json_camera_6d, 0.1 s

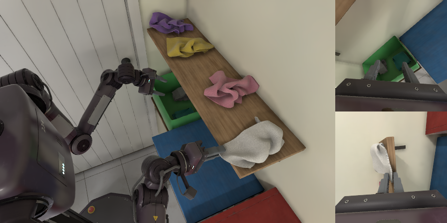R 158 121 652, 91 -16 39, -19 67 72, 11. L -22 -113 1008, 70 19 69, -17 98 -10, 56. Base. Camera 1800, -5 -61 -79
{"right": {"position": [0.158, 0.121, 0.652], "rotation": [0.375, 0.729, -0.573, -0.194, 0.666, 0.720], "gripper": 0.011}, "left": {"position": [-0.022, -0.113, 1.008], "rotation": [0.696, 0.050, -0.716, -0.170, 0.981, -0.096], "gripper": 0.056}, "base": [0.000, 0.000, 0.000]}

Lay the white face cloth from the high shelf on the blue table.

{"right": {"position": [0.158, 0.120, 0.653], "rotation": [0.375, 0.727, -0.575, -0.197, 0.669, 0.717], "gripper": 0.000}, "left": {"position": [-0.022, -0.113, 1.008], "rotation": [0.696, 0.050, -0.716, -0.170, 0.981, -0.097], "gripper": 0.056}, "base": [0.000, 0.000, 0.000]}
